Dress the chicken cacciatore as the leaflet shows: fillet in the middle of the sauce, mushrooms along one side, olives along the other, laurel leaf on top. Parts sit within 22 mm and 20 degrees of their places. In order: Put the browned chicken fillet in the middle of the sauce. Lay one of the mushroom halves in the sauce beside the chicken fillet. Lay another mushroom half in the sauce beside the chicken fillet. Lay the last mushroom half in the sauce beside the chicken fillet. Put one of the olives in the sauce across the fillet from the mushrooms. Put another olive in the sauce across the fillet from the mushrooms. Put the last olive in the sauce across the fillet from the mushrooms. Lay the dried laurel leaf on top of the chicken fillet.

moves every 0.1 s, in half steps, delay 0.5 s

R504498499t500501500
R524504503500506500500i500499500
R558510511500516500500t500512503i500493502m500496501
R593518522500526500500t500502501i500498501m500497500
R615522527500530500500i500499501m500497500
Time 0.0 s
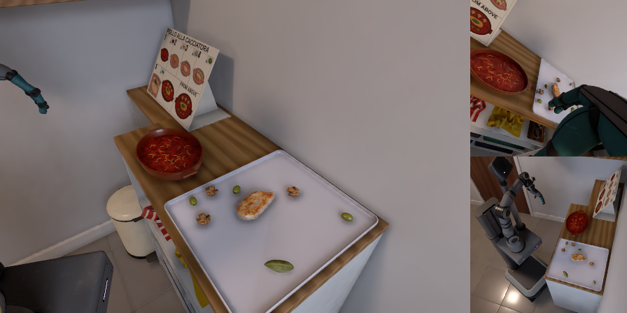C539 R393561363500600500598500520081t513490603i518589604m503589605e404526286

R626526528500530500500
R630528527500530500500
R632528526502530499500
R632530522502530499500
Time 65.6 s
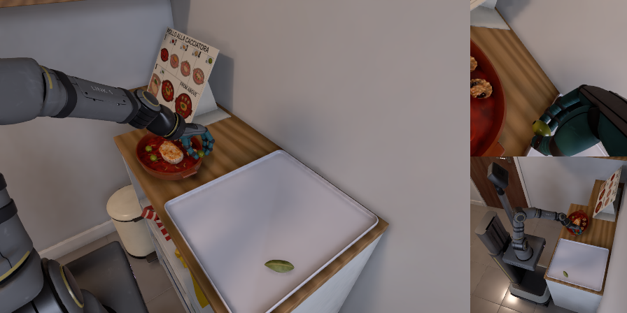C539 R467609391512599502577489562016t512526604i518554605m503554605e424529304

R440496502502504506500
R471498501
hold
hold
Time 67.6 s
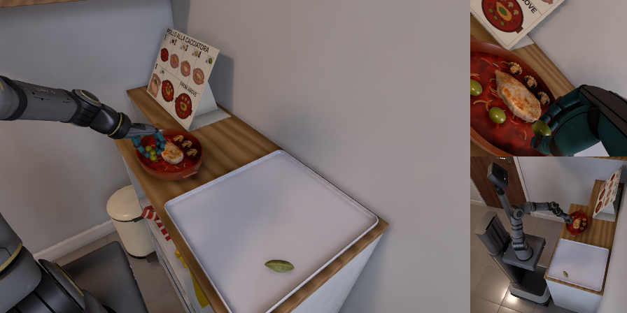C539 R442617397508600505582491556016t513526605i518554605m503554605e413533308

Rt500498500i500501500m500502500
Rt500497500i500502500m500503500
Ri500502500
Rt500497500m500501500
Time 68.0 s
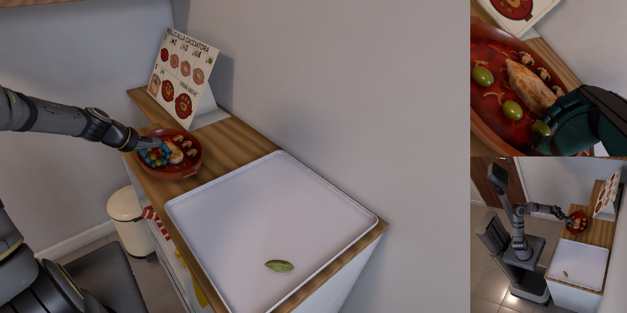C539 R442625398508600505582490556016t513526605i518555605m503554605e408538313

Rt500496500
Ri500499500
Rt500495501i500499500
R501494497
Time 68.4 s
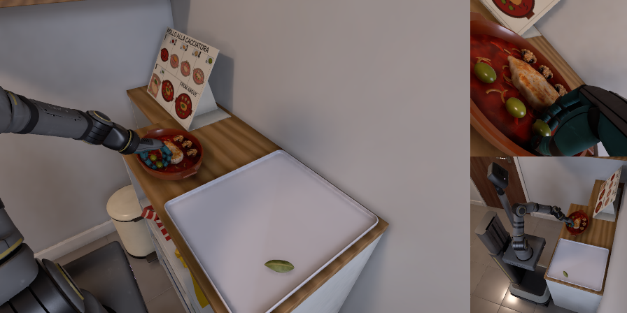C539 R442625398508600506582490556019t512525604i518557605m503556605e408538313

R501478497
R506458494500506500500t500495501
R518440484501524502500
R526438477501536502500t500500499
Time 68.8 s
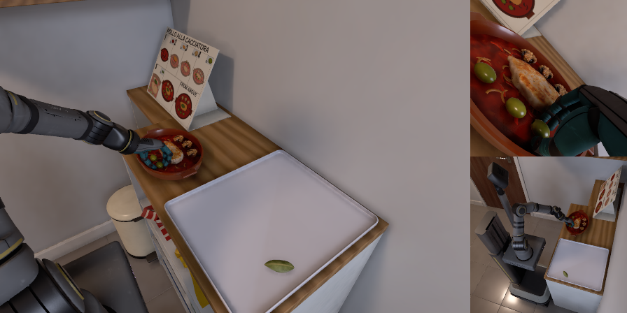C539 R442625398508600506582490556020t513524604i518557605m503556605e408538313

R521458479501530502500t500502499i500501500
R513480488
R505494496500506500500m500501501
hold
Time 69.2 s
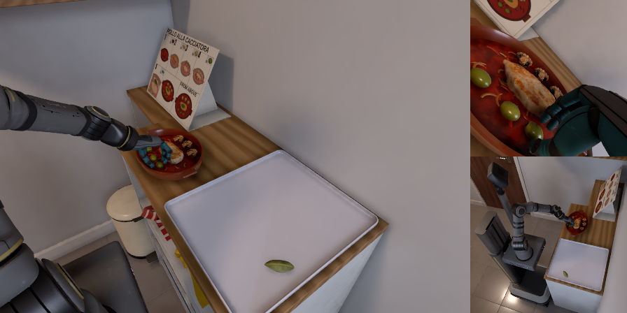C539 R443619397508600505585490552024t513519605i518556605m503556605e410536311

Rm500501500
hold
Rt500496501i500506501m500496497
Rt500485502i498517502m501485486
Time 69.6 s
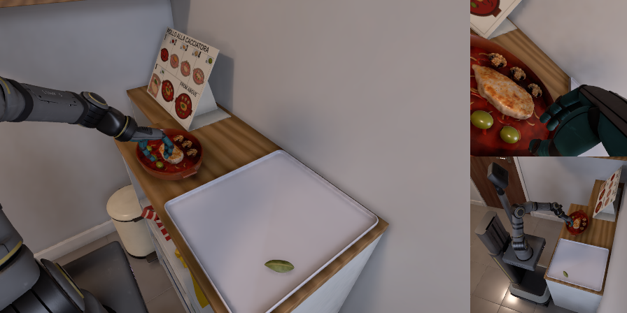C539 R445614394508600505591491541023t513521604i518557605m503556605e412534309

Rt500475501i496527500m501481472
Rt500473498i495526497m501483465
Rt500481497m501493474
hold
Rm501499495
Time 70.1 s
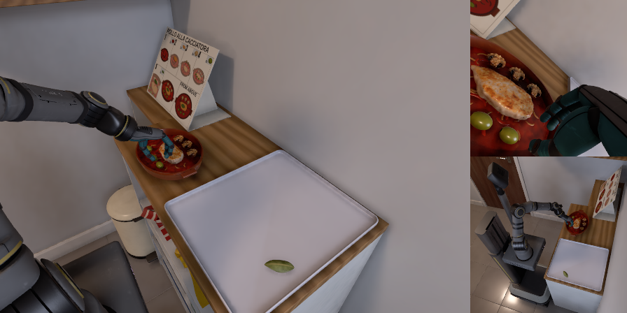C539 R445614394508600505591491540028t512517605i518563607m504552601e411535309

Rm500500496
Rt500499500m500500496
hold
hold
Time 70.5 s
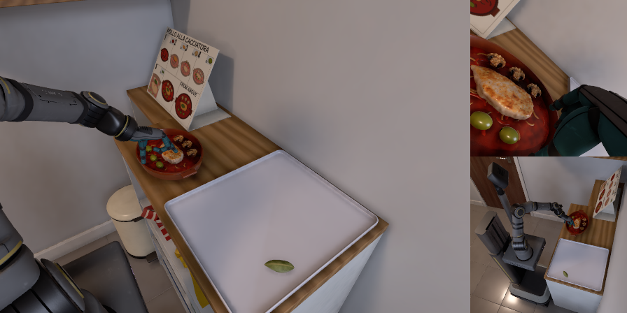C539 R446614394508600505591491540058t512491604i513587604m505536567e411534309

R535492470501526502500t500502501i500498501
R568488441501550504500t500507501i500493500e507492489
R592490417504570505500t500510498i500488494
R594496410504576505500t500512493i500487490
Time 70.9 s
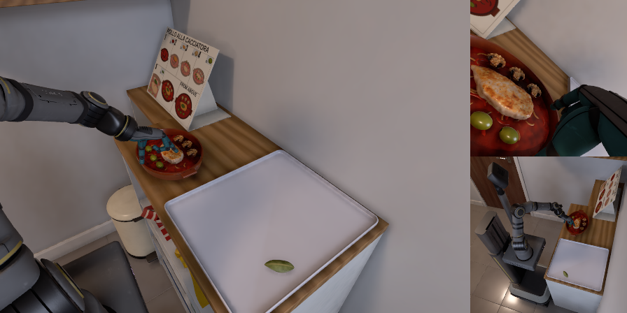C539 R446614394508600505591491540060t512490603i513588604m505536563e411534309

R596502410503578503500t500512488i500489487
R597506407503578503500t501510488i501490491
R597508409503578503500t501512492i501490496
R597508407504578501500t501511496i501491499
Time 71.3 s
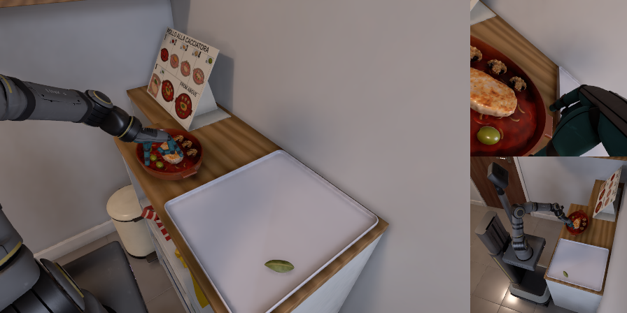C539 R456613385507600504599493513046t512498604i513577603m505536562e413533308

R596506410504576501500t501509499i501495500
R595506408504576499500t500501499i500499499
R595506408504576501500t500500499i500500499m500500499
R595506408504578499500t500500499i500499500m500501500
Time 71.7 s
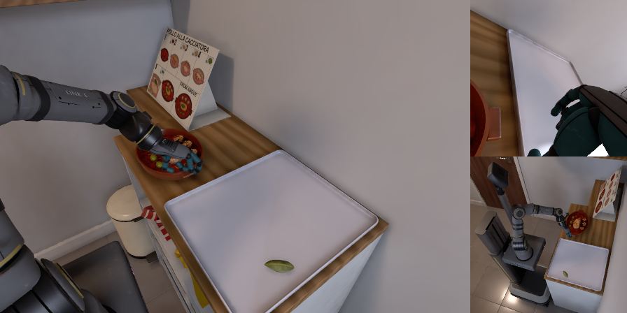C539 R472614369506600503594495466026t513512592i514564592m505536562e415533309

R596506410504576499500t500502500m500500501
R596506410504576499500t499500500i500498500m500500501
R592508413503576497500t499500500m500500499
R589508416503576497500t500500501m500500499
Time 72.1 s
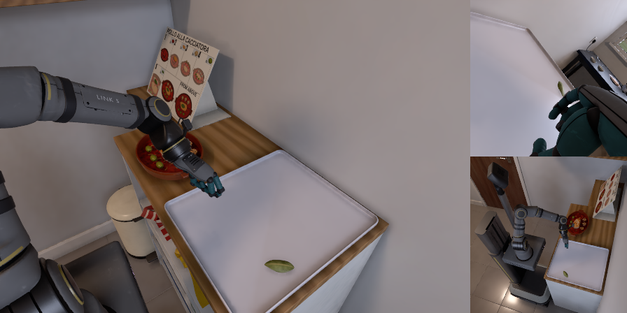C539 R488615352508600503569497428020t514516590i514561591m505536562e419534314

R581506423503576497500t500501500i500499500m500500499
R569506432503572497500m500500499
R547502454503550497500t501501500i500501500m500500501
R523502478501526497500
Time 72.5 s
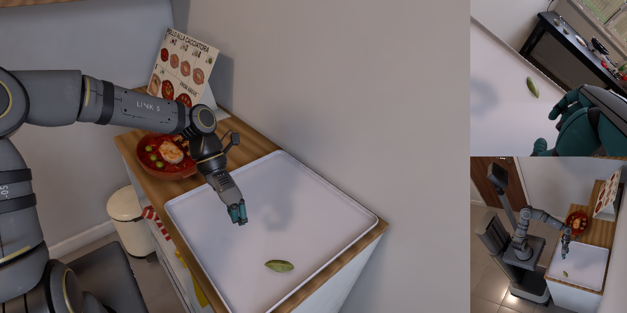C539 R504616337510600501529498404018t513517590i514559591m505537562e426538323

hold
hold
hold
hold
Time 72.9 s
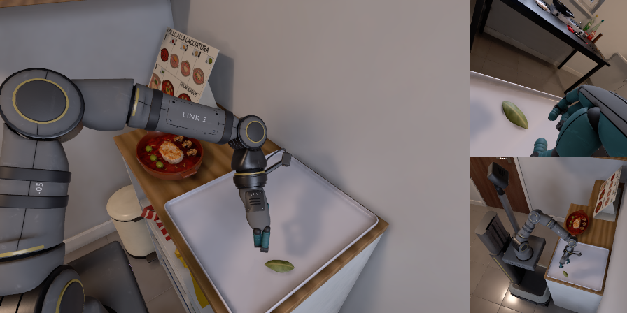C539 R515617327511599499493500400017t513518590i514559591m505537561e438545330

R528518489500498500500
R550538480500496500500
R562554477500494500500
R551558482500494500500
R532554488499494498500
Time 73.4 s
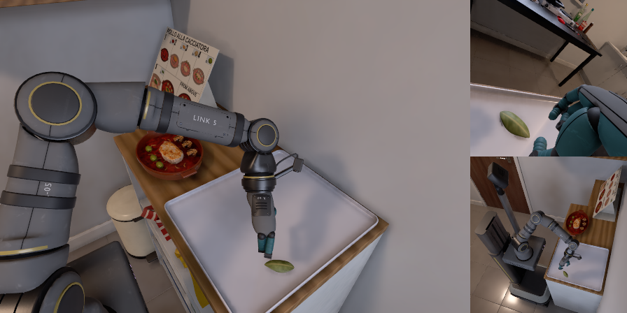C539 R515617326512599499489500401017t514519591i514560591m505537563e439545331

R515546495
R506528498
R501512497
R501502497502500499500
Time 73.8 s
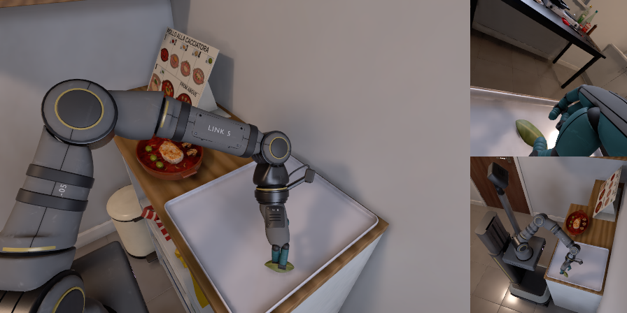C539 R524625323511599499492500400017t514519591i514560591m505537563e447550334

hold
hold
hold
R500504500
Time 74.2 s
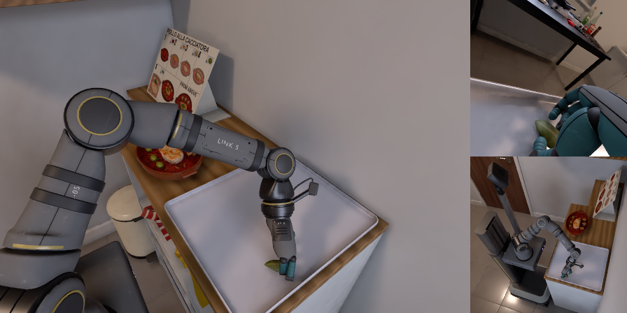C539 R526631322512599499493499400017t514519591i514560591m505537563e449553336

R500508500
R500510500
R501510497
hold
R502498499
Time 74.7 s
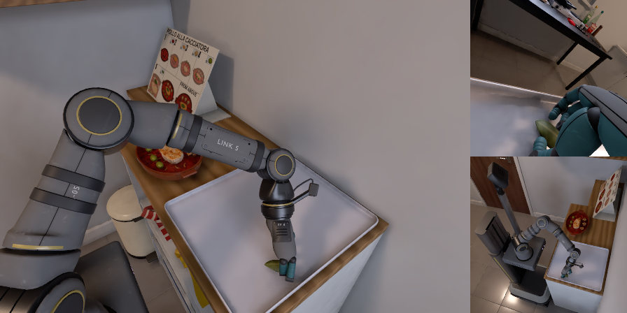C539 R525632322512599499493500400017t514519591i514560591m505537563e449553336

R502498499t499501501i500500501
hold
hold
hold
hold
